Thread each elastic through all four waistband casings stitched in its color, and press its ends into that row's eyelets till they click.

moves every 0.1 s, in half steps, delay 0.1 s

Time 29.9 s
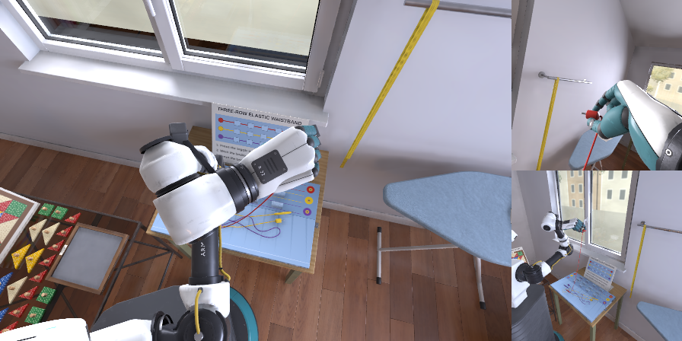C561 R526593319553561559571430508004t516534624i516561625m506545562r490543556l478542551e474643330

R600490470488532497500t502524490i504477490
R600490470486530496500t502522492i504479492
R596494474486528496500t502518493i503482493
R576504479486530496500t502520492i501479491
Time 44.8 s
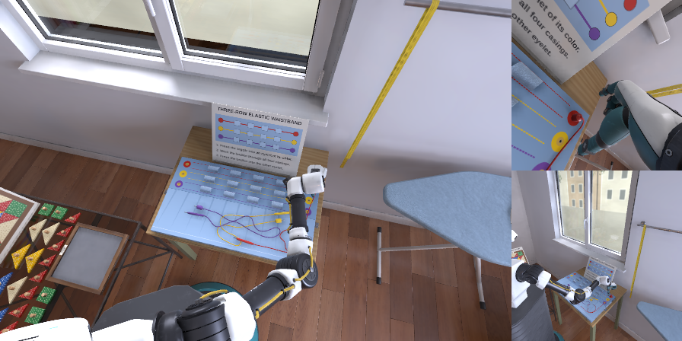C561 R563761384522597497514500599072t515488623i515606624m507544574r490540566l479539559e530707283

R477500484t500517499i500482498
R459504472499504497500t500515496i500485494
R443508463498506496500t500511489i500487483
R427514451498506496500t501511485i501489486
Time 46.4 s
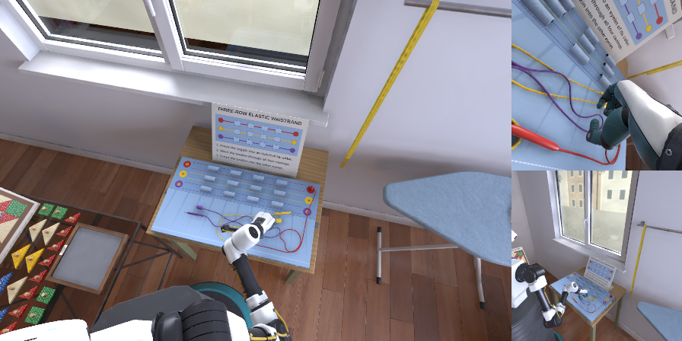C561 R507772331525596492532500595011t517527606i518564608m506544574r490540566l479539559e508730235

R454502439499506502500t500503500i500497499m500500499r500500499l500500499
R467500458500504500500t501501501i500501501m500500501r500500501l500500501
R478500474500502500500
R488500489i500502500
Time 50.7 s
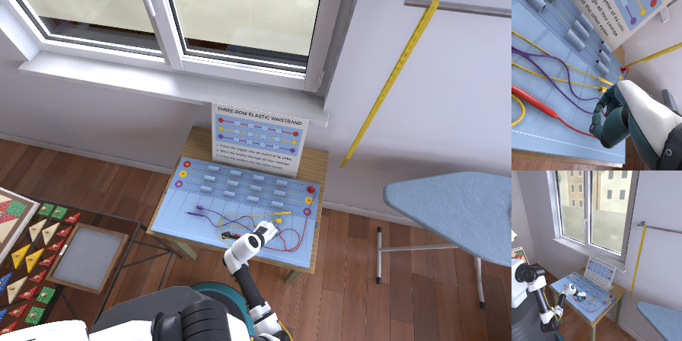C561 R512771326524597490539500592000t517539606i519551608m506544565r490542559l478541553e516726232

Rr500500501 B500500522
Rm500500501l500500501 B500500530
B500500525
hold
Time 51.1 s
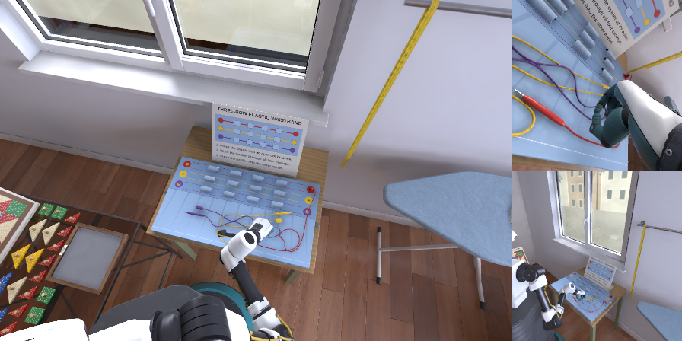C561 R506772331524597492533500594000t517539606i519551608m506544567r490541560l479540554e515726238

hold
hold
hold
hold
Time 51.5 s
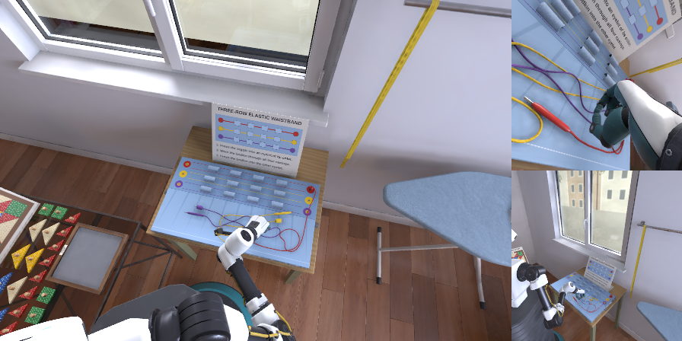C561 R505772332524597492532500595000t517539606i519551608m506544567r490542560l478540555e515726238

R488498493500502500500
R477500484500504500500t500500499i500501499m500500501r500500501
R466500478500508500500t500495500i499507500m500500502r500499503l500500502
R461502475500508500500t500491502i499512501m500500502r500499505
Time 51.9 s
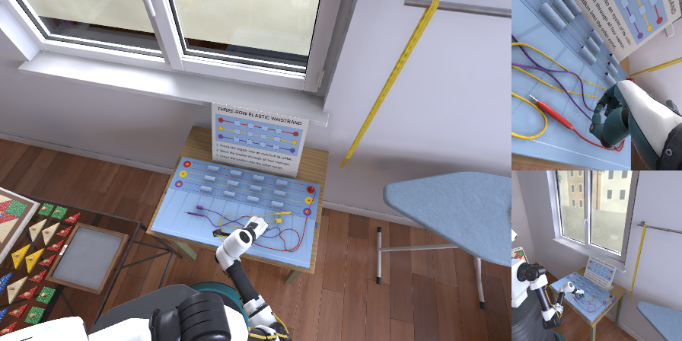C561 R503772330524597491534500594000t517539606i519551607m506544568r490541561l478540555e512728236

R465502477498508499500t500491501i498512501m500500502
R473502482498506499500m500500502l500500502
R485500489m500500505r500500501
hold
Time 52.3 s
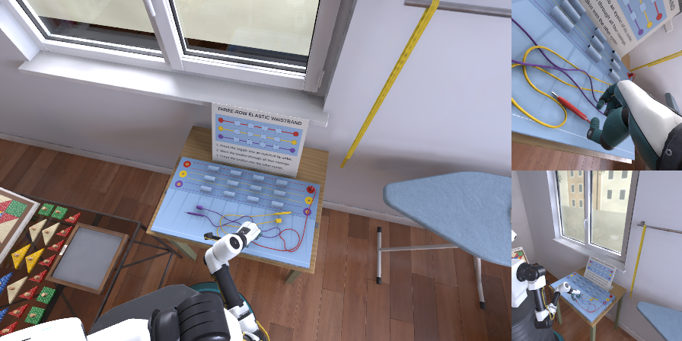C561 R496772325524597490539500592009t517530607i517564608m506544570r490540565l478540557e498732232

Rm500500502
Rl501499501
R497500501
R497510501500502500500
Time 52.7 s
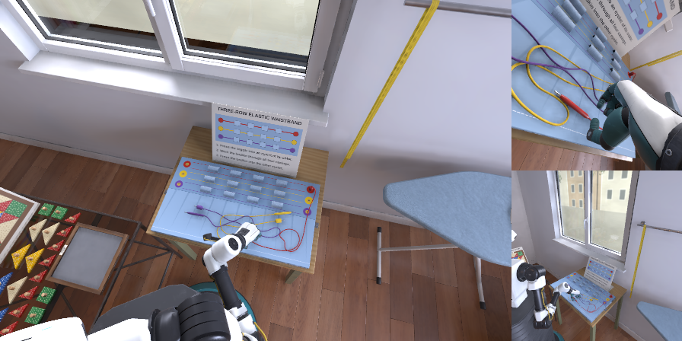C561 R495773325524597490539500592010t517529607i517565608m507544574r490540566l478540559e498732231

R497520501
R497526501
R500526500t500505500i501494500
R498520499
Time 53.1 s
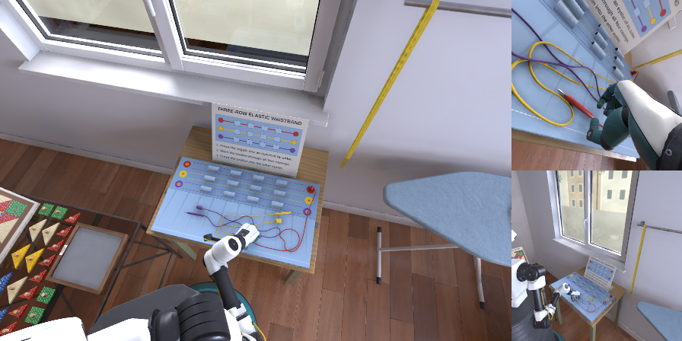C561 R495777325524597489540500592010t517529607i517565608m507544574r490540566l479539559e496733230

R498514499i501494500
R497508501i500494500
R497504501t500501500i500494500
Rt500502500i501495500
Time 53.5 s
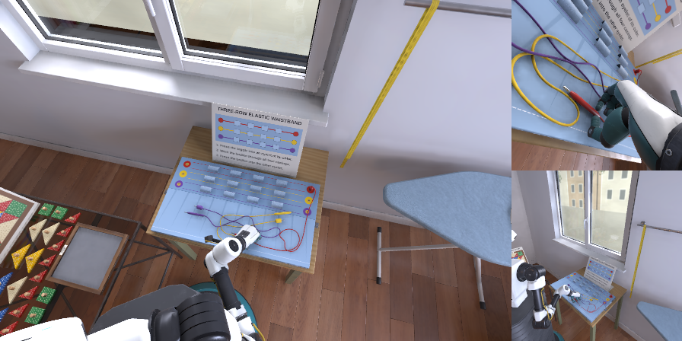C561 R495780325524597489540500592002t517534607i518558608m507544574r490540566l479539559e496733230

R498500499t500499499i500499499
Rt501502498i501498498m500500499r500500499l500500499
R498502499t501504497i501496497m500500497r500500497l500500497
R498496499t501505497
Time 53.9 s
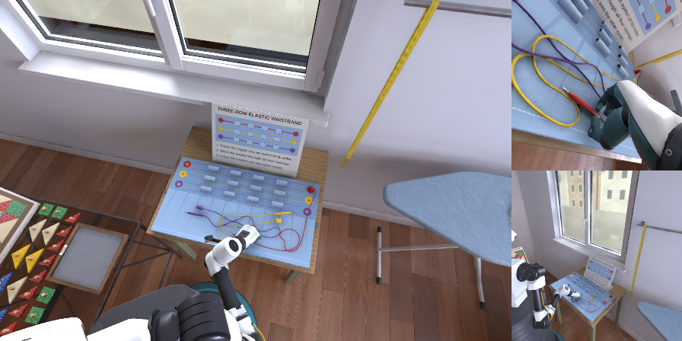C561 R495780325523597490540500592001t517534606i519555607m507544574r490540566l479539559e496733230

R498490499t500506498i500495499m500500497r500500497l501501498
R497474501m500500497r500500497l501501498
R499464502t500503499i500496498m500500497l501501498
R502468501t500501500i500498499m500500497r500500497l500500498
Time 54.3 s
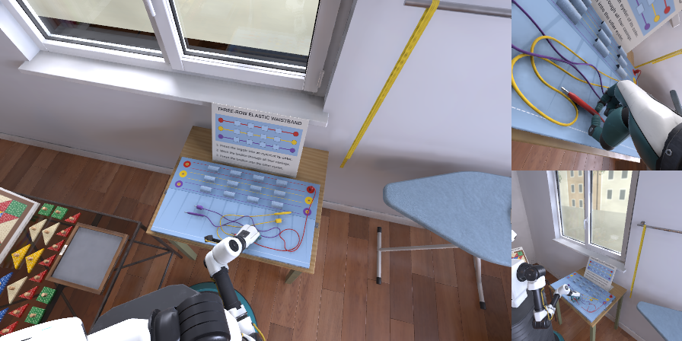C561 R495778325524597489540500592000t517535606i519555608m507544570r490540562l479540556e496733230

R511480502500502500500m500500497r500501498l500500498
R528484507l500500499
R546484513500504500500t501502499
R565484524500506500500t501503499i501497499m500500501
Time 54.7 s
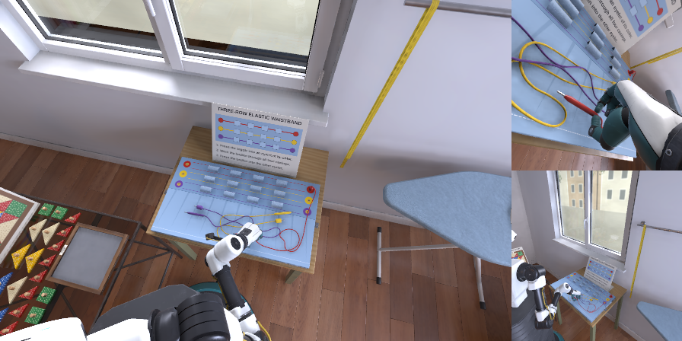C561 R500773326523597489541500591000t517535606i519554608m507544566r490541559l479541553e507729233

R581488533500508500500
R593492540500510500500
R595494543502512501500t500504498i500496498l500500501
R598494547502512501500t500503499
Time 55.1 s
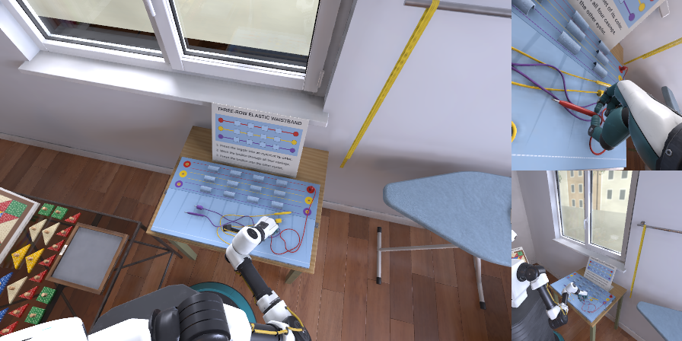C561 R518772333522597488547500588000t518535607i519554608m507544567r490541559l479541553e534713246

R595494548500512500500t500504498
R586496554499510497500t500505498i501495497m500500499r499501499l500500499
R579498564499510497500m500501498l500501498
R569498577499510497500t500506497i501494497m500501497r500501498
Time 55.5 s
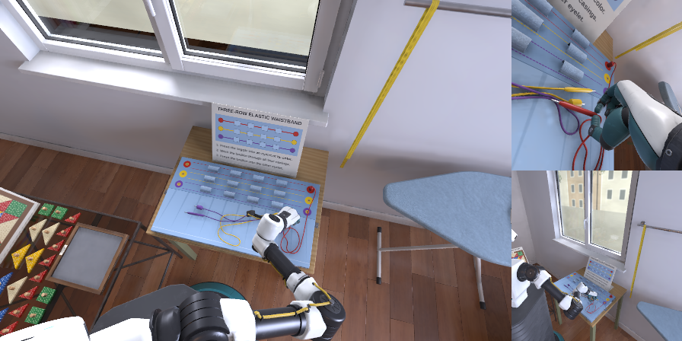C561 R536772342521597486553501585000t518535607i519554608m507544567r490541559l478541554e544699257

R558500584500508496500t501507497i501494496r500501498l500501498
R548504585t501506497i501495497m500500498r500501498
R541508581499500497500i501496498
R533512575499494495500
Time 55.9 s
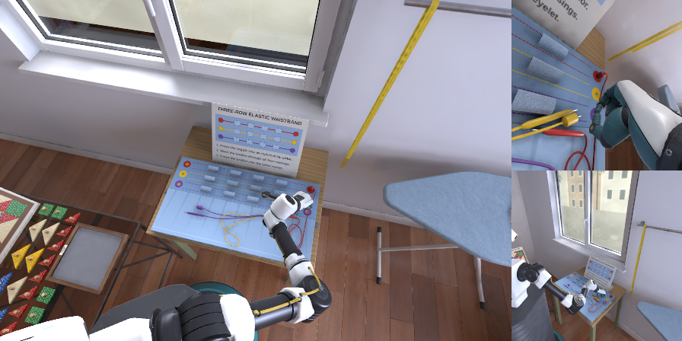C561 R551772362521596484559501581000t518539605i520550606m507545563r490543556l478542551e533710271

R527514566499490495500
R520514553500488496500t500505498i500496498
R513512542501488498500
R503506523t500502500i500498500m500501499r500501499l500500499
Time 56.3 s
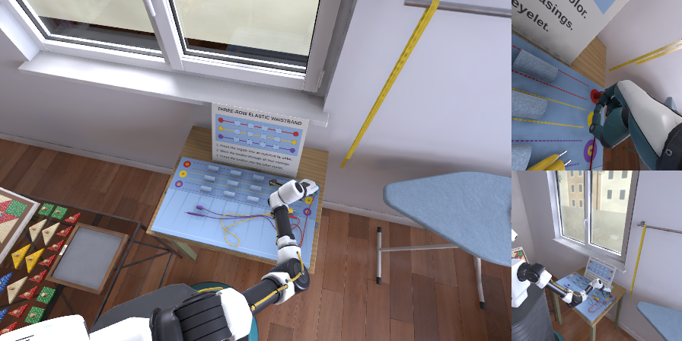C561 R557775374524596484554501584000t518539605i520550606m507545563r490543556l478542551e524714281

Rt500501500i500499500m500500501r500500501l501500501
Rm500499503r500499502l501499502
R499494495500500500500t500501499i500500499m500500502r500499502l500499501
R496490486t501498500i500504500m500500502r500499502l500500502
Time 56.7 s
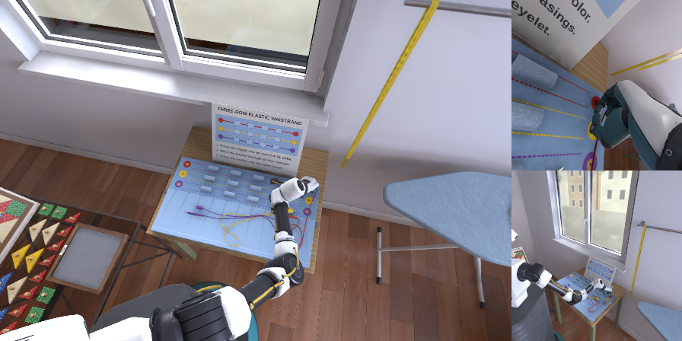C561 R558777377524596485552500586000t517539606i519550607m507544564r490542558l478541552e522714284

R489484475t500493502i499510501m499499507r500497504l500500504
R481480457502494501500t500492501i498512501m499499505r500498506l501497505
R474476441502488504500m500500504r500500504l501498505
R469480429501484505500m500500502r500501503
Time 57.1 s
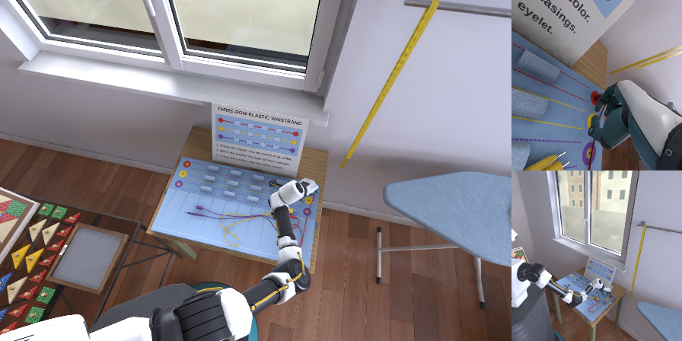C561 R556774371524596486549500587006t517532607i518561608m506543570r490540563l479539557e532710273

R466486427501482505500i500501500m500500502r500500502
R465492433501480505500m500500502r500500502l500500501
R468496440503478506500m500500502
R472496449503480506500m500500502r500500501
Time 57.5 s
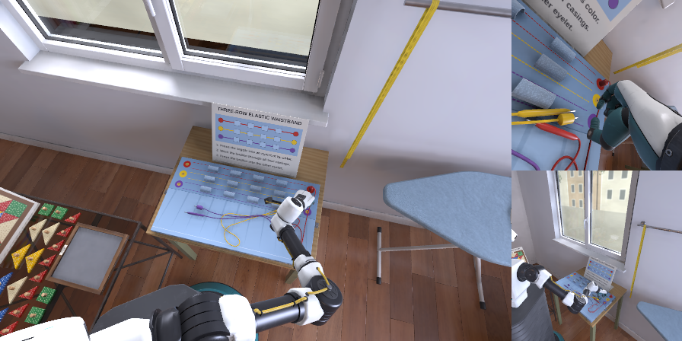C561 R550772358523597491539500592008t517531607i518564608m506543572r490540565l479539559e545697264

R479496465501486505500
R483498477500492504500
R488500489498496503500
hold
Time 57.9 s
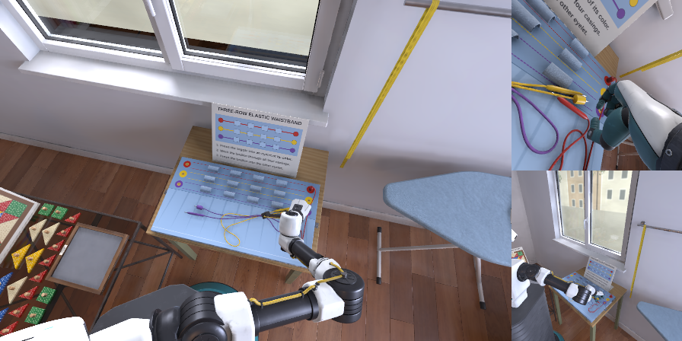C561 R545772349521598495528499596008t517530607i518564608m506543574r490540566l479539559e553675268

R498496499
hold
hold
R504500500
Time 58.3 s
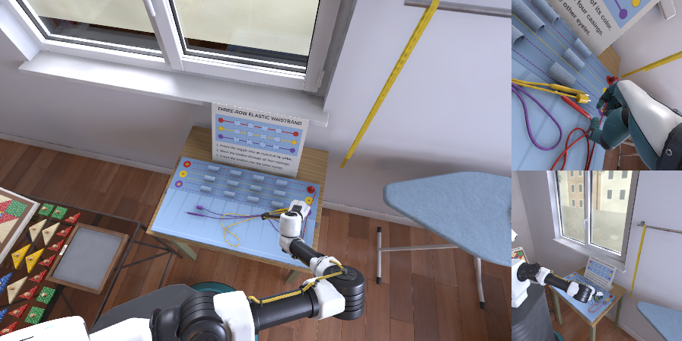C561 R544772349520598494528500596008t517530607i518564608m506543574r490540566l479539559e553675269

R506508501500502500500
R507512500
R504514500500502500500
R503518499
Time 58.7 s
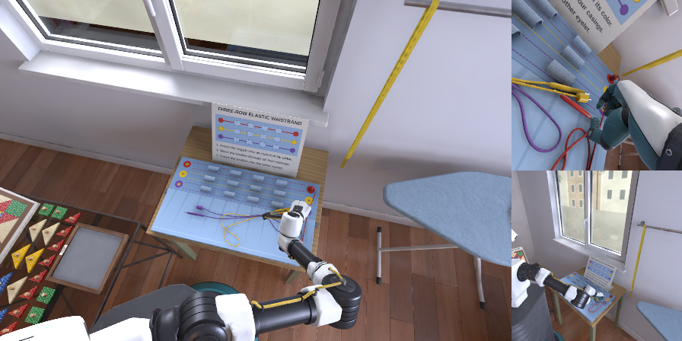C561 R546775349519598494529500596008t517530607i518564608m506543574r490540566l479539559e551686262

R498522499
R497520501
R497514501
R495504501
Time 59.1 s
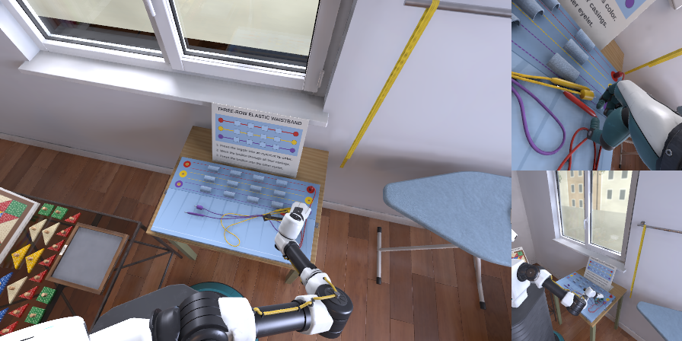C561 R546779349519598494529500596008t517530607i518564608m506543574r490540566l479539559e547694258

R490500501
R489496503
R490496501
hold
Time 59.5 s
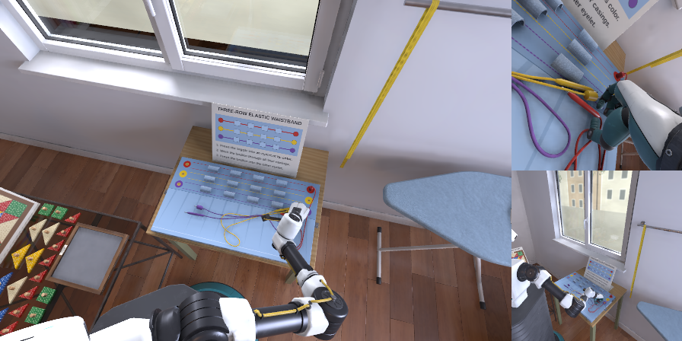C561 R545780350519598494529500596008t517530607i518564608m506543574r490540566l479539559e545698258

hold
hold
Rt500505500i500495500
hold
Ri501495500
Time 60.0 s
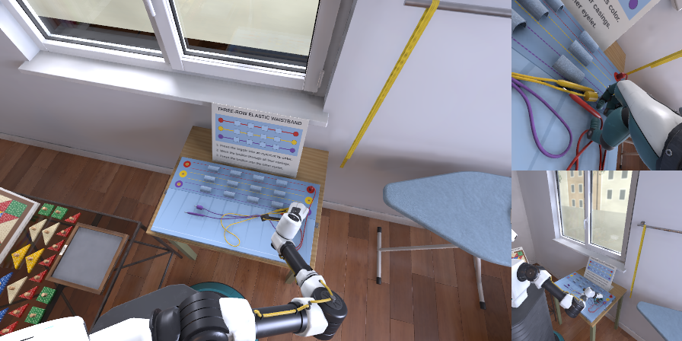C561 R544780350519598494529500596007t517531607i518563608m506543574r490540566l479539559e545698257

Ri501494500
Rt500501500
Rt500497500
Rt501502497i501496497m500500499r500500499l500500499
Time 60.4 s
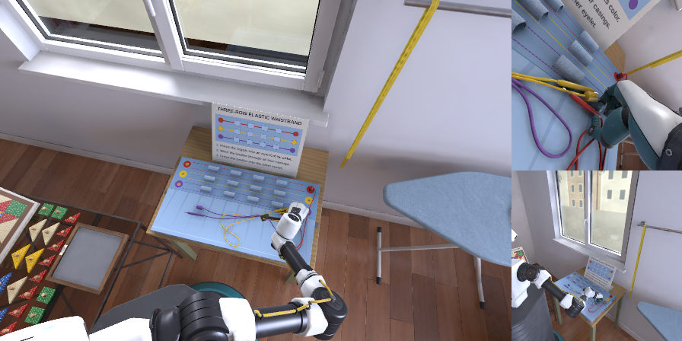C561 R544780350520598494529500596000t517535607i519556609m506543574r490540566l479539559e545698257

Rt501509495i501492494m500500497r500500497l501500497
Rt502514492i502489492
Rt501512494m500500497r500500497l501501497
R497498501t502514493i503487493m500500497r500500497l501500498
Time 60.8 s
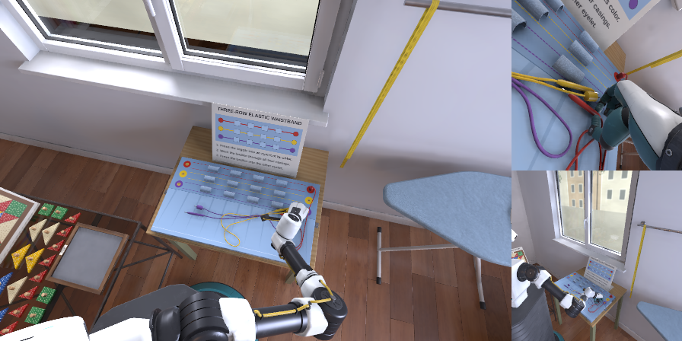C561 R544780350519598494529500596000t518535605i519555608m506543571r490540563l479539557e545698257

R497500501i502487492m500500497r500500497l500500498
Rm500500497r500500497l500500498
R500496500m500500497r500500497l500500498
hold
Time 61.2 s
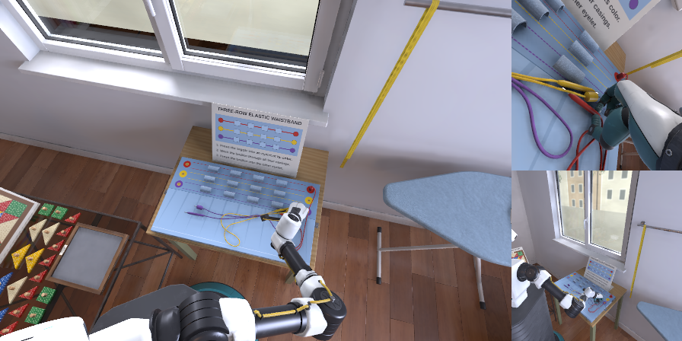C561 R544780350519598494529500596000t518536606i519555608m506544567r490540560l479540554e545699257

R497498501t501513493m500500497r500501498l500501498
R498500499
hold
Rm500501499r499501499l500501499
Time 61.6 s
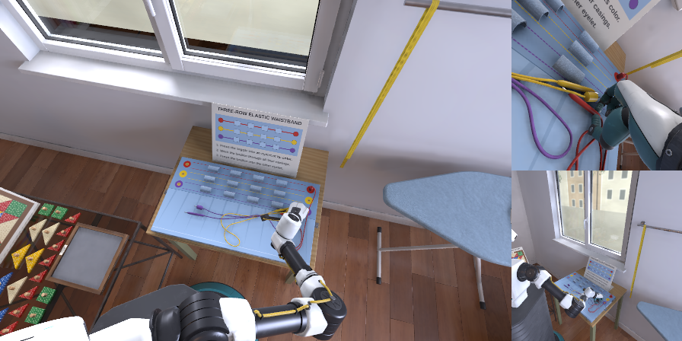C561 R544780350519598494529500596000t518536606i519555608m506544564r491541557l479540552e545699257

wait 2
R501498498m500501499r500502499l500501500
R505496496
R511496493
R517494491
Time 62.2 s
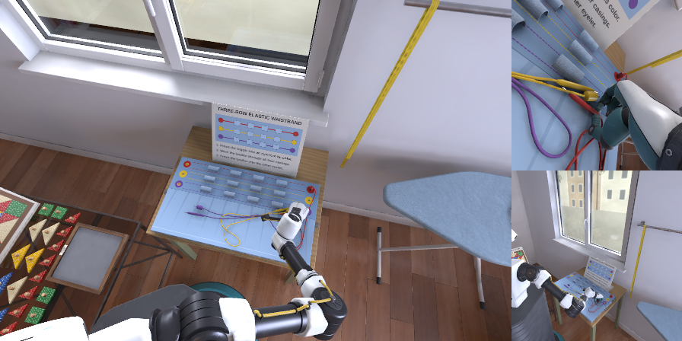C561 R545780349519598494529500596000t518536606i519555608m506545562r490543556l478542551e546697257

R523492488
R527490485
R521482487
R514474492
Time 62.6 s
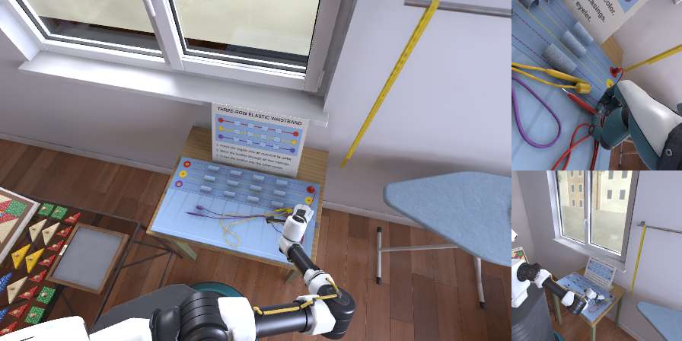C561 R550780347520598494529500596000t518536606i519555608m506545562r490543556l478542551e549689259

R508470498501502498500
R500478500e506414570
R493490500497500501500e499448550
Re498484520
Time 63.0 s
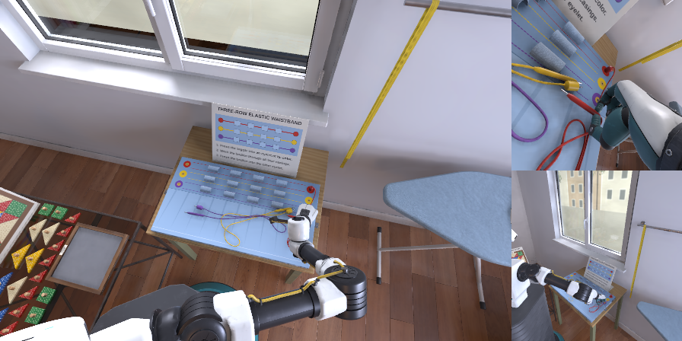C561 R552775346520598495530499596000t518536606i519555608m506545562r490543556l478542551e553669273

R498494499
hold
hold
R500492500
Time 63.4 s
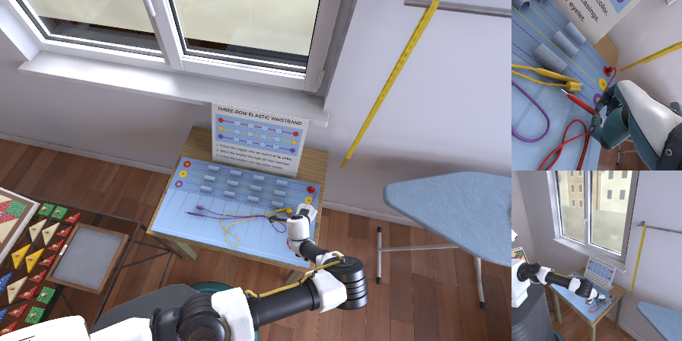C561 R552775346520598494530500595000t518536606i519555608m506545562r490543556l478542551e553669273

R501490503500502500500e501504494
R503486511500504500500e501510491
R506480522500508500500e497508501
R514470536502516501500
